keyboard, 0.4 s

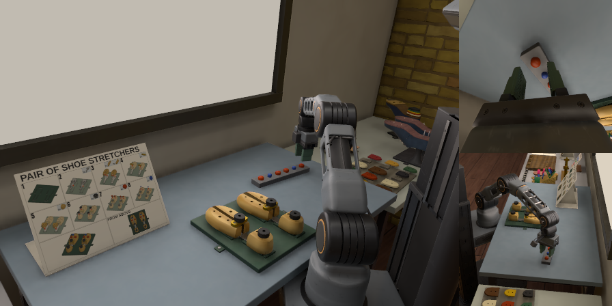R 307 534 1253, 0 100 0, 27 0 -96, 41. Base. Camera 600, 2 40 92, 100 -5 0

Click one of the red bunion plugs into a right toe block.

> a1 f18 q1 x10
